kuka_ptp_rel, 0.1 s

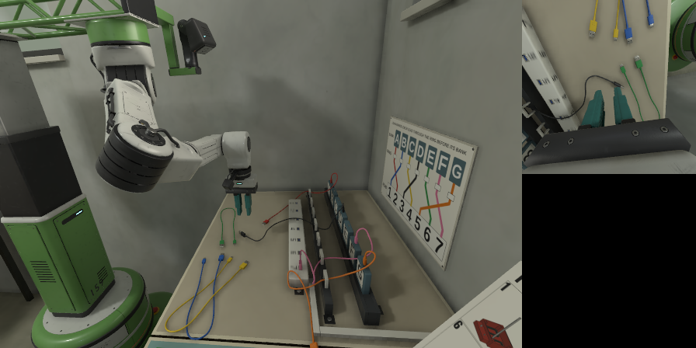R joints 66 75 -127 146 51 -83 0, 611 7 121, 0 0 -100, -100 6 0, 20. Torso joints 503. Base. Camera 751 -680 514, -10 93 -36, 99 9 -6

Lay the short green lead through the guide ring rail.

PTP_REL {A1 -0.54, A2 -0.17, A3 -0.57, A4 0.18, A5 -0.51, A6 -0.11, A7 -0.45}
